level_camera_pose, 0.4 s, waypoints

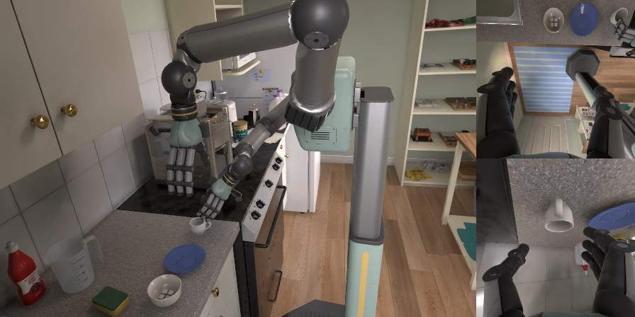R -194 679 1078, -71 70 -8, 15 4 -99, 89, tips 0 -54 145, 23 52 147, 0 52 147, -23 52 147. L -138 351 715, 0 100 0, 33 0 94, 126, tips 0 76 145, 23 -74 147, 0 -74 147, -23 -74 147. Base. Camera 790, -3 41 91, 100 9 0
R451670520429570492515504401089t500500500i500500500m500500500r500500500 L465588429500600500533500594126t500500500i500500500m500500500r500500500 B500500500

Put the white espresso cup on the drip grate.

R451670518428569491514501401089
